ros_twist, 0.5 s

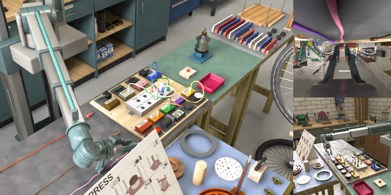R 798 -129 40, 2 88 -47, -100 3 0, 16. Camera 1369 -743 960, -49 60 -63, 75 66 5

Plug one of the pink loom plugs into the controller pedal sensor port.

twist: {linear: {x: 0.001, y: 0.017, z: -0.037}, angular: {x: 0.01, y: -0.01, z: 0.00}}
gripper: {position: 0.013}
